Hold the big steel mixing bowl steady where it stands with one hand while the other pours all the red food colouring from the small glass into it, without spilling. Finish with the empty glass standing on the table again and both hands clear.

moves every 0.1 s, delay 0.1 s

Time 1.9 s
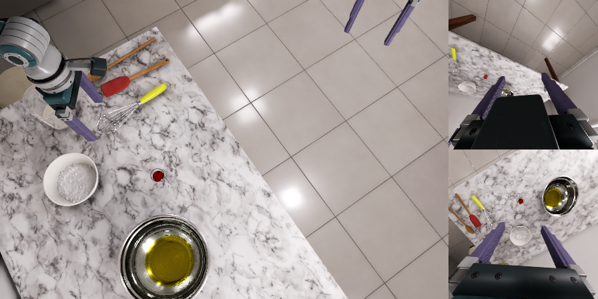C573 R433671319512599489500489401080e372605339 L580667368488594468593500464080e559613434

hold
L498499498499501500500
R500500500500501499500 L494499495499502499500
R501499499499501497500 L488497490497504497500
R502499499499502496500 L481496484496507496500
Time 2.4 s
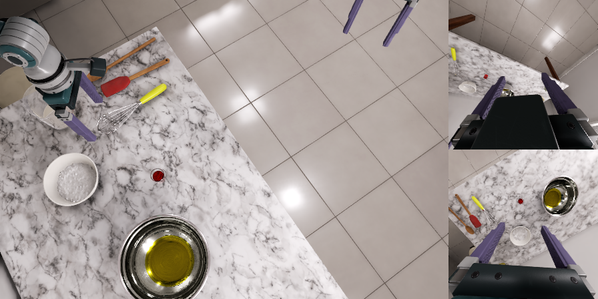C573 R433671319512599489499489401080e372605339 L579667366488594467593499463080e559613435

R502498498499503494500 L473494477494510495500
R502497496498504493500 L465492470492513493500
R502497495498505491500 L459491467490515492500
R502497493498506489500 L457490465490516492500
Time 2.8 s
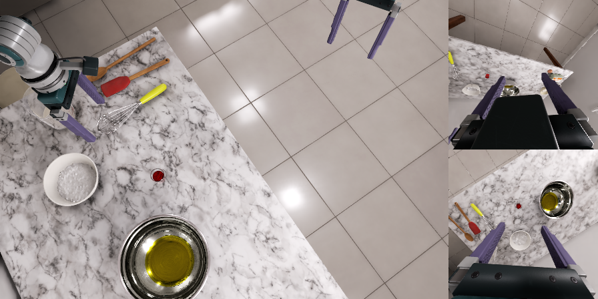C573 R434670318520597486494487401080e370609346 L567664356491591460585487450080e558615434

R502496492497507488500 L455490464490517492500
R502495492497507487500 L455490463489517492500
R503495492497507487500 L456489463489516492500
R503495492497508487500 L455489463489516491500
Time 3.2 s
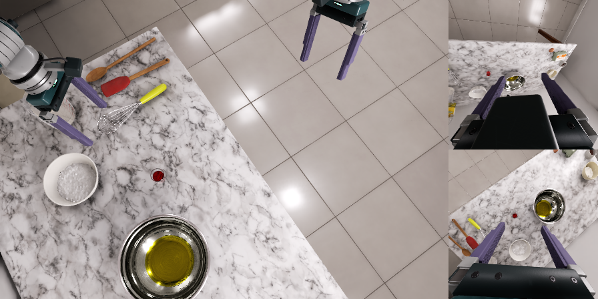C573 R435668314535591480482486403080e369614357 L549660342491586449569469435080e556620427

R503495494497508487500e506517532 L456489463490516491500
R503495496497508486500e509518534 L455490464490517492500
R504495497497507486500 L455489464490517492500
R504495499497507487500e509510531 L455489464489516492500
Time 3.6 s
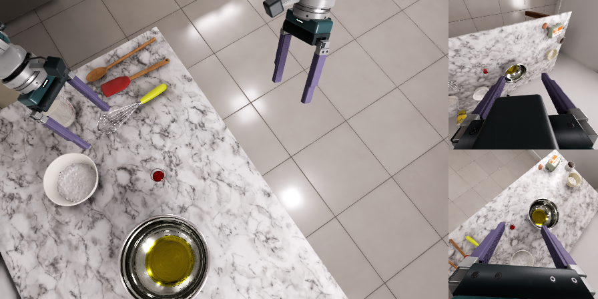C573 R436666312549582472469487406080e370620370 L531656327488579440548452427080e552625415

R504494502497507487500e515513534 L454489464489516491500
R505494503497508487500e516513535 L455489465489516491500
R505494504497508487500e518510533 L455489465490516491500
R505494506497507486500e521510533 L455490464490517492500
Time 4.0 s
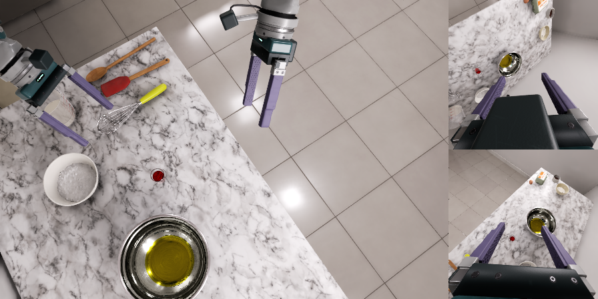C573 R438664313560571463457490410080e376624383 L513651312483572432524436427080e545628402

R504494506497507487500e522507532 L455490465490517492500
R504495506497507488500e522505528 L455490465489516492500
R504494505497506489500e524505525 L455489466489516492500
R503495504498505490500e522505520 L457490467490515492500
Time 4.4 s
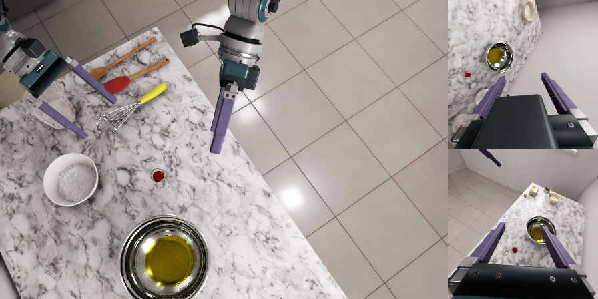C573 R439661315567558454447495416080e384627396 L494647297475564427499425434080e536626388

R502496503498504491500 L462491470491514492500
R502497502499504493500 L468493475493512494500
R502498501499503495500 L477495483495508496500
L485496489496505498500
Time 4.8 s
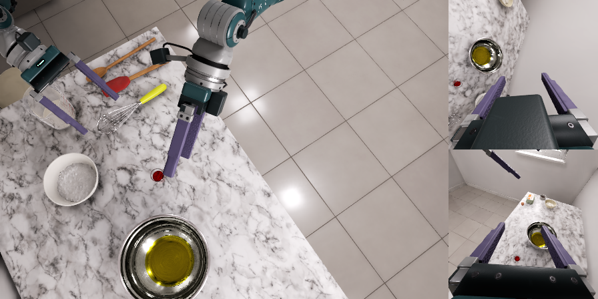C573 R440660316570549448441499419080e391628402 L479643286468559426479419445080e527621378

R500500500500500499500 L493498494
L499500497499501500500
L500500499
hold
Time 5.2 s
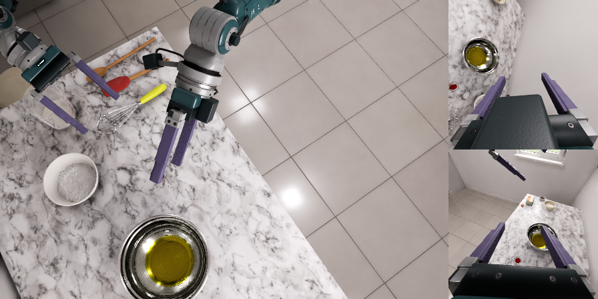C573 R440660316571547448441500419080e392628403 L476643284466557425476418448080e523619376

hold
L500501500
R500503500e500503501 L500504500e502501499
R500508500e500508501 L500508500e502506499
R500514500e500514501 L501514500e502513499
R500519500e500519501 L501518500e500519500
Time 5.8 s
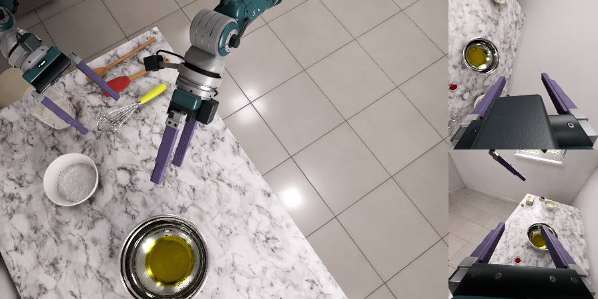C573 R440661316571547448441500419080e392630403 L476644284466557425476418448080e524620376

R500523500e501522501 L500523500e500522500
R500528500e502524500 L500528500e499525501
R500526500e501523500 L500526500e499524501
R500523500e500522501 L500523500e500522500
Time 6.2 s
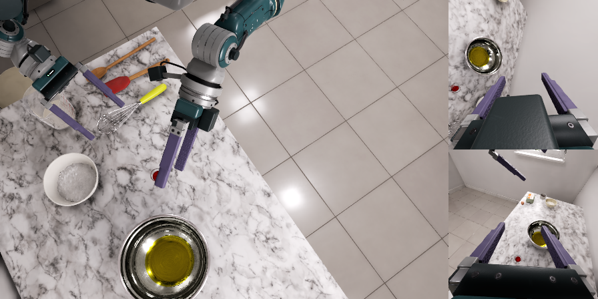C573 R440670316571547448441500419080e392638403 L476653284466557425476418448080e524629376

R500521500e500521501 L500521500e500521499
R500522500e500521501 L500522500e500521500
R500521500e500521500 L500521500e500521500
R500520500e500521501 L500520500e500521500
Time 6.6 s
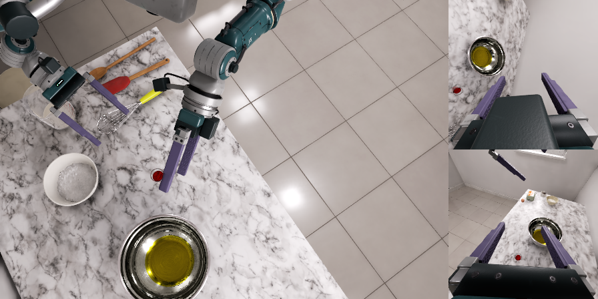C573 R440680316571547448441500419080e393647403 L476663283466557425477418448080e524638376

R500520500e500521501 L500521500e500521500
R500521500e500521501 L500521501e500521500
R500521500e499521500 L500521501e500521500
R500521500e500521500 L500521500e500521500
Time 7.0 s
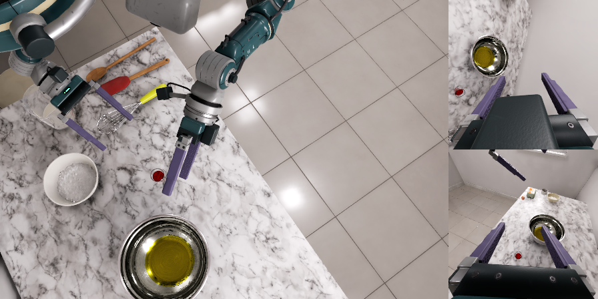C573 R440688316571547448441500419080e393656403 L476671284466557425477418448080e524646376

R500520500e500521501 L500520499e500520499
R500521500e500521501 L500521500e500521499
R500520500e499521501 L500520500e500521500
R500522500e500521500 L500522500e500522500
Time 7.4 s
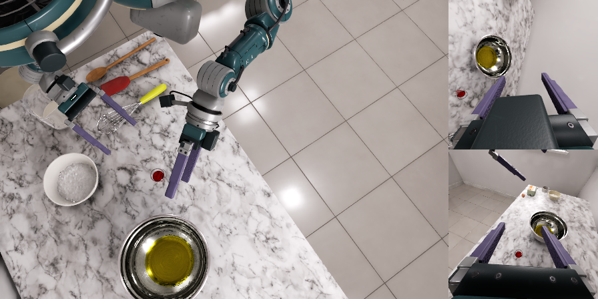C573 R440697316571547448441500419080e393665403 L476680284466557425477418448080e524655376

R500522500e500521500 L500522500e500521500
R500521500e500521500 L500521500e500521500
R500520500e500521501 L500520500e500521500
R500519500e500521501 L500519500e500521499
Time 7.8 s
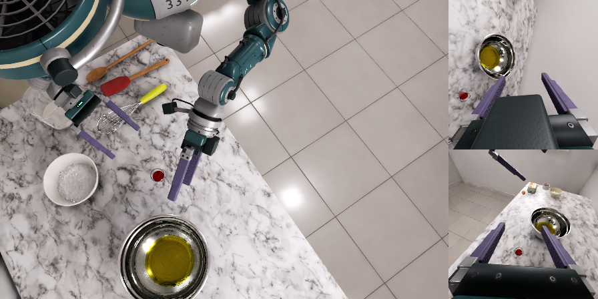C573 R440705316571547448441500419080e393673403 L476689284466557425477418448080e524663376

R500517500e499520501 L500517500e501519499
R500512500e498516501 L500512500e501515498
R500506500e498509500 L500506500e500508499
hold
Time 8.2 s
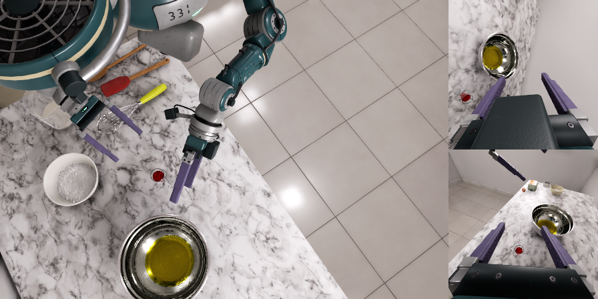C573 R440712316571547448441500419080e392681403 L476695284466557425477418448080e524671376

hold
hold
hold
hold
R500502500 L500502500
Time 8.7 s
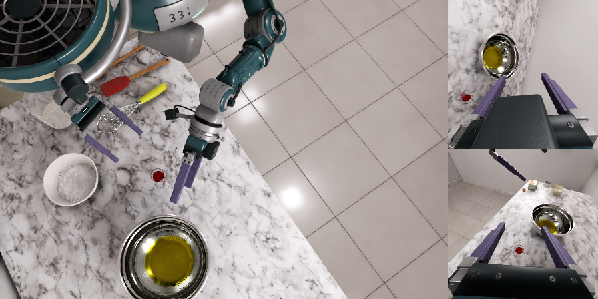C573 R440713316571547448441500419080e392682403 L476696284466557425477418448080e524672376

R500506500e500506500 L500506500e500506500
R500512500e500512500 L500512500e500512500
R500517500e500518500 L500518500e500518500
R500522500e501521500 L500522500e500521500
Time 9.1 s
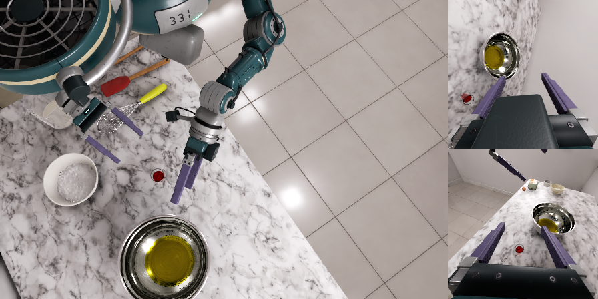C573 R440716316571547448441500419080e392684403 L476699284466557425477418448080e524674376

R500527500e501523500 L500526500e499524501
R500526500e501523500 L501526500e499524501
R500525500e501522500 L500525500e499523500
R500522500e500521500 L500522500e500521500
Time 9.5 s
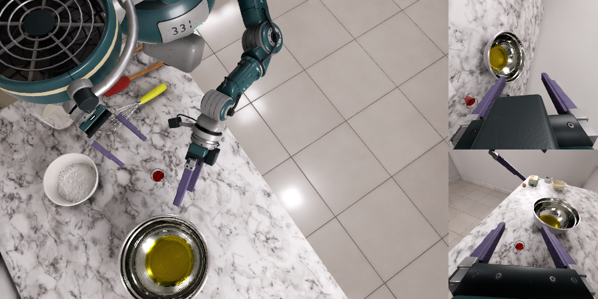C573 R440726316571547448441500419080e392693403 L476709284466557425477418448080e524683376

R500521500e500521500 L500522500e500521500
R500520500e500521500 L500520500e500521500
R500521500e500521500 L500521500e500521500
R500521500e500521500 L500520500e500521500
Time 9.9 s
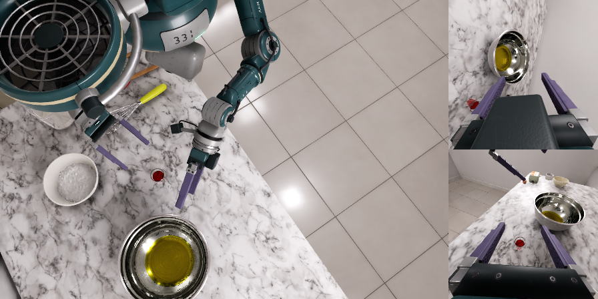C573 R440735316571547448441500419080e393701403 L476718284466557425477418448080e524692376

R500520500e500521501 L500520500e500520499
R500521500e500521501 L500521500e500521500
R500521500e500521500 L500521500e500521500
R500522500e500521500 L500522500e500521500
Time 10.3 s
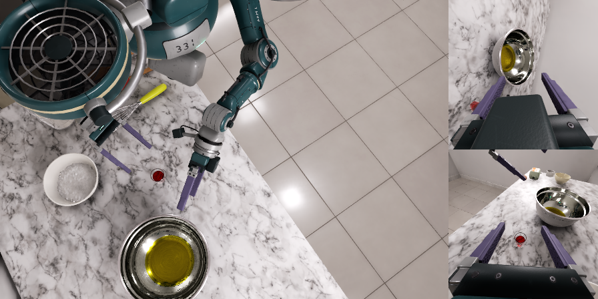C573 R440743316571547448441500419080e393710403 L476727284466557425477418448080e524700376

R500520500e499521500 L500521500e500521500
R500520500e499521500 L500521500e500521500
R500522500e500521501 L500521500e500521500
R500522500e500521501 L500521500e500521500
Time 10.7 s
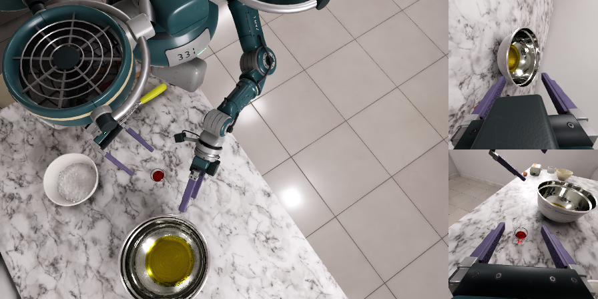C573 R440752316571547448441500419080e392719403 L476735284466557425477418448080e524709376

R500520500e500521501 L500520500e500521500
R500520500e500521500 L500521500e500521500
R500521500e500521500 L500521500e500521500
R500519500e499520500 L500519500e500520499
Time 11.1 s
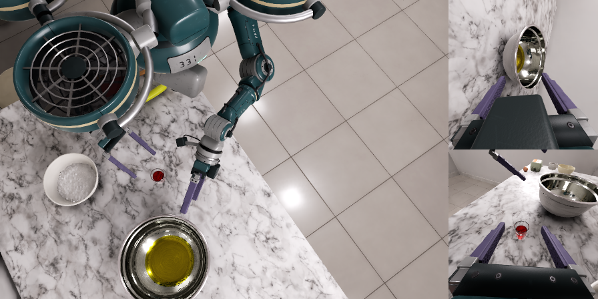C573 R440761316571547448441500419080e393727403 L476744283466557425477418448080e524718376

R500515500e498520501 L500515500e501518498
R500509500e499514501 L500509500e501512498
Re499505500
hold
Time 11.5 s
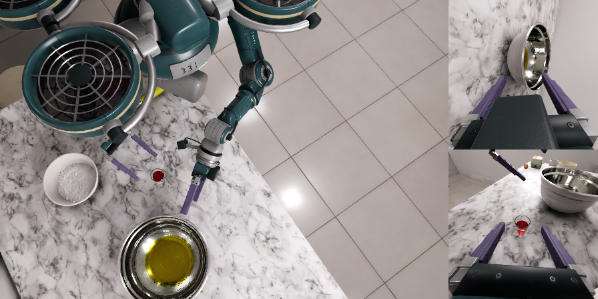C573 R440766316571547448441500419080e392735403 L476749284466557425477418448080e524725375

hold
hold
hold
R503504498 L499502497
R506509496 L497504494500500500494
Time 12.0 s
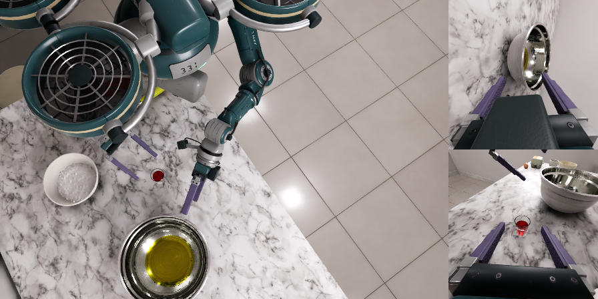C573 R440766316571547448441500419080e392735403 L476749284466557425477418448080e524725376

R512516491 L494508488
R517522488 L492511484
R519525487 L491513483
R517523488 L493512485500500500494
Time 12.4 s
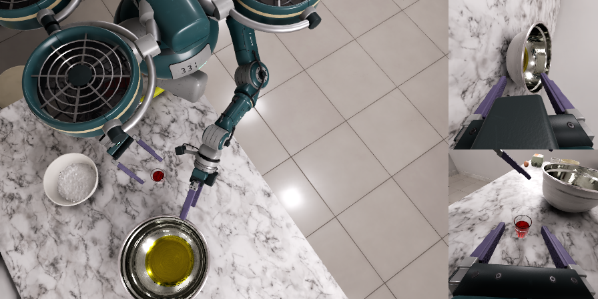C573 R445772313571547448441500419080e395739399 L474752279466557425477418448074e520724373

R513518491 L494510488
R508512494 L496506491500500499494
R504507497 L497504495
R503505498 L499502497500500500494
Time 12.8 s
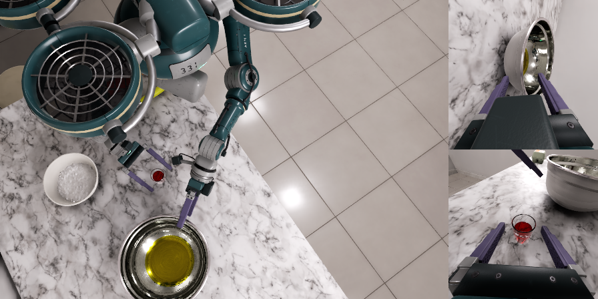C573 R451779309571547448441500419080e398744395 L472756274466557426476418448062e513721370

hold
L500500499500500500494
hold
R499500500500500500494 L500501500500499500494
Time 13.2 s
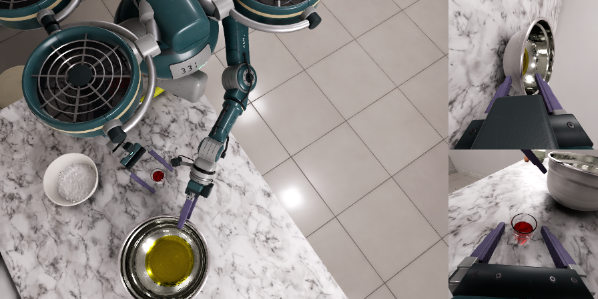C573 R452780309571547448441500419080e399745394 L471756273466558426476418448050e511720370

hold
R500500500 L500500501500500500494
L500500500
L500500500500500500494
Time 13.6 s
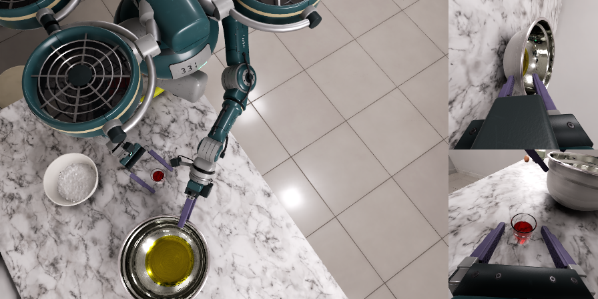C573 R451780309571547448441500419080e399745394 L471756273466557425476418448038e511720370

R500500500500500500494
L500500500500500500494
R500500500500500500494
L500500500500500500494
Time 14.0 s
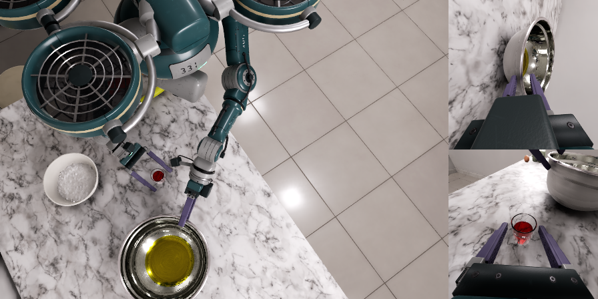C573 R451780309571547448441500419068e399745394 L471756273466557425476418448026e511720370

R500500500500500500494
L500500500500500500494
R500500500500500500494
L500500500500500500495
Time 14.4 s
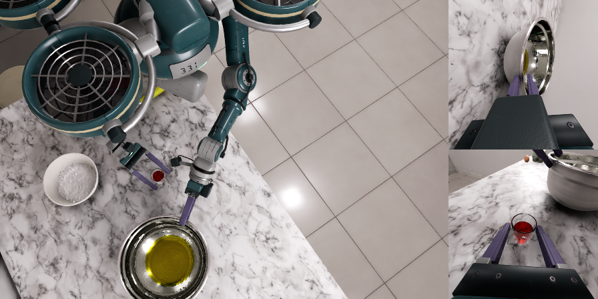C573 R451780309571547448441500419056e399745394 L471756273466558425476418448014e511720370

R500500500500500500494
L500500500500500500497
R500500500500500500494
hold
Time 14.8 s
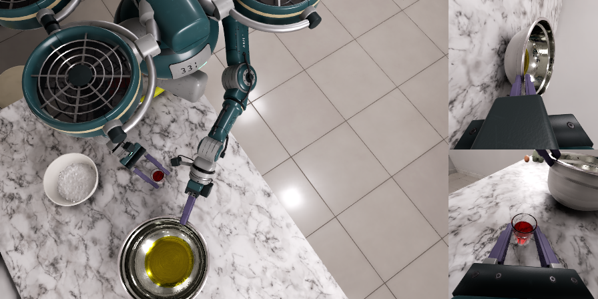C573 R451780309571547448441500419044e399745394 L471756273466558426476418448007e511720370

R500500500500500500494
L500500499
hold
hold
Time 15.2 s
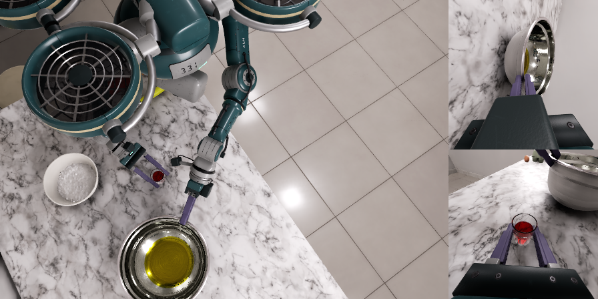C573 R451780309571547448441500419040e399745394 L471756273466558426476418448007e511720370

hold
R500499499
R500496499
R499489497500501500500
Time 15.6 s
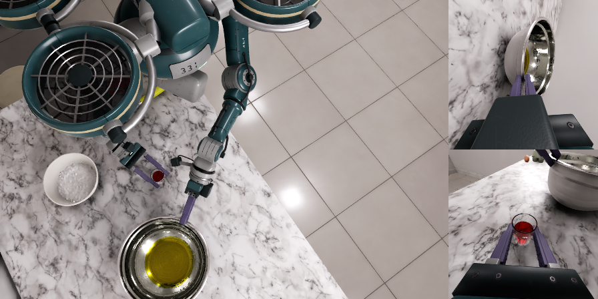C573 R451780309571547448441500419039e399745394 L471756273466558426476418448007e511720370

R498482495
R497470487500502500500
R495460479499502499500
R493455471499503499500
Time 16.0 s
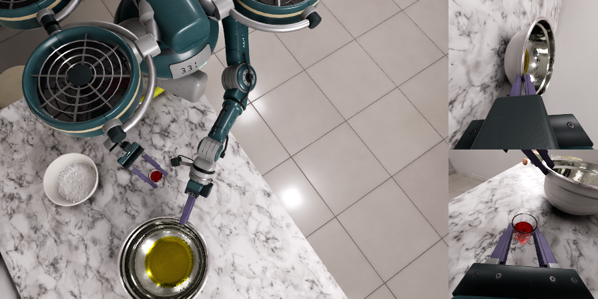C573 R451773307570548447440500420039e398745393 L471756273466558425476418448007e511720370

R493455465500504500500
R494458459500504500500
R494462456500504500500
R495468452499505499500
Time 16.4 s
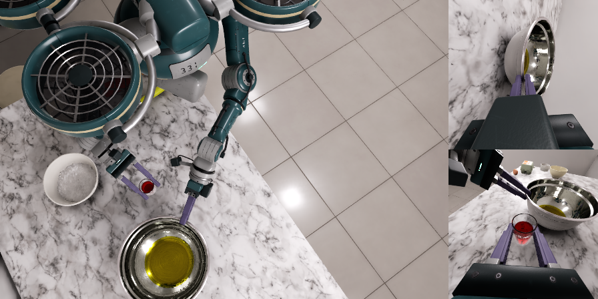C573 R448755293568548444436500423039e393748377 L471756273466558426476418448007e511720370

R496473449499505500500
R498480445499505500500e507493447
R500487443500506500500
R504494443500507500500
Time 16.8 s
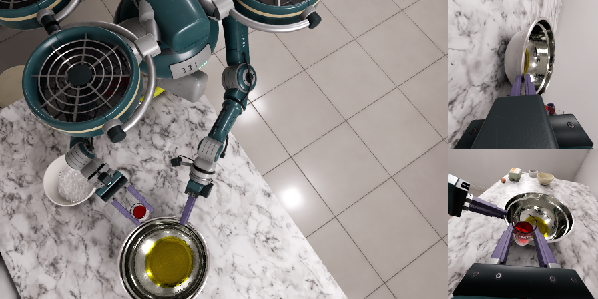C573 R446744273564547440432500427039e393745353 L471756273466558426476418448007e511720370

R507499443499508500500
R512503445499509500500
R517507449499509500500
R516509457499507500500
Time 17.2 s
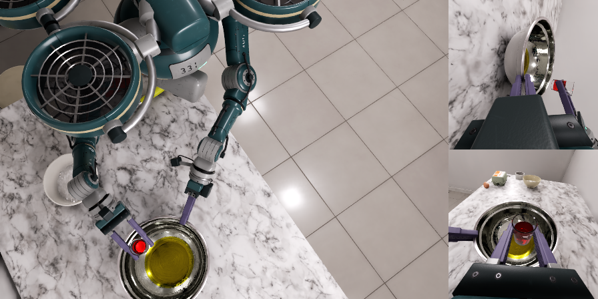C573 R449743250558547434424500434039e400741336 L471756273466558426476418448007e511720370

R513510466499504500500
R508509477500502500500
R505506485
R502504494
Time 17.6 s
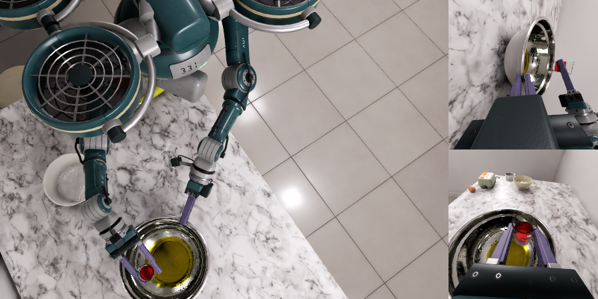C573 R454746235553547429420501440039e409737328 L471756273466558426476418448007e511720370

R501502498
hold
hold
hold
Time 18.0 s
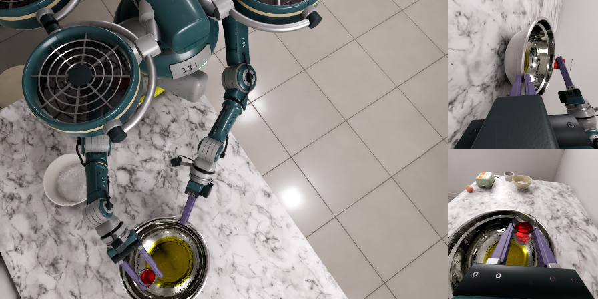C573 R454747233553547429420500440039e410736327 L471756273466558426476418448007e511720370

R500500500496497505500
R500500500492493511500
R500500500488489517500
R501500500484486521500e493497499
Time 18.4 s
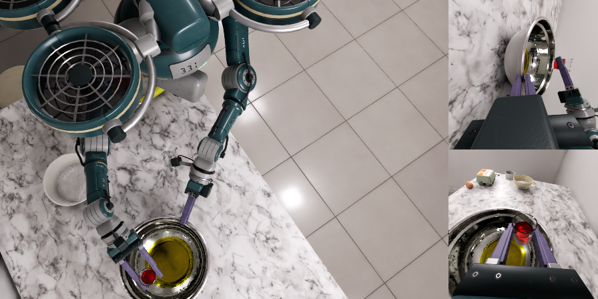C573 R454747233553547429423492437039e409736327 L471756273466558426476418448007e511720370

R500500500481483525500
R500500500479481528500
R500499500479481529500
R500499500479481528500
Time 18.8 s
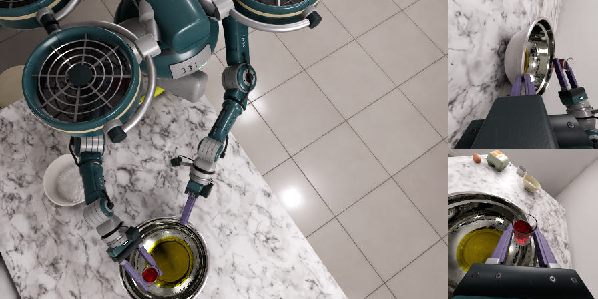C573 R454747233553547429448452429039e405733326 L471756273466558426476418448007e511720370

R500499500481482526500
R500500500482484525500
R500500499482485524500
R500499500483485523500
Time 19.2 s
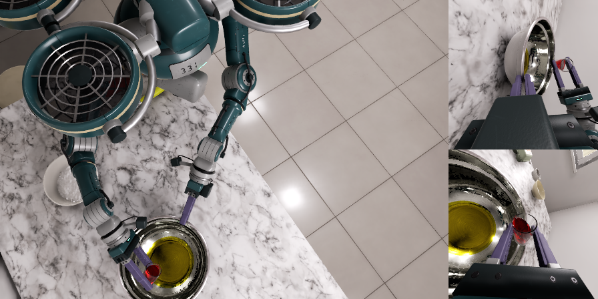C573 R454747233553547429489421439039e400730325 L471756273466558426476418448007e511720370

R500499500484484522500e495494499
R500500500484485522500
R500500500483485522500
R500500500483485522500
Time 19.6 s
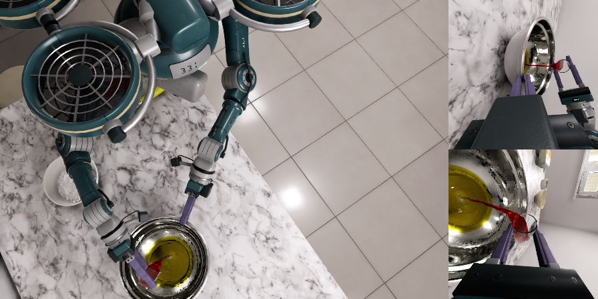C573 R454747233553547429527412461039e398727324 L471756273466558426476418448007e511720370

R500500500484486522500
R500500499485486521500
R500499499486487519500
R500500500487488518500
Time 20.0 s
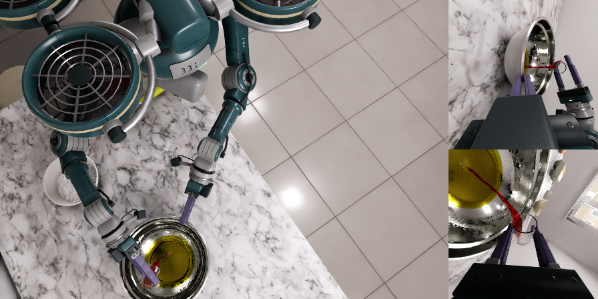C573 R454747233553547429558419490039e395724324 L471756273466558425476418448007e511720370

R500500500488490516500
R501500500490492513500
R500499500494494508500
R500499500496496505500
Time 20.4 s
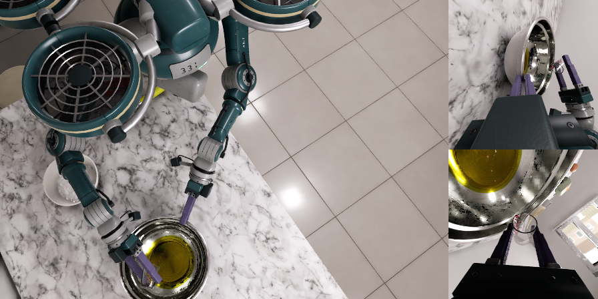C573 R454747233553547429575435512039e394722323 L471756273466558426476418448007e511720370

hold
hold
hold
hold
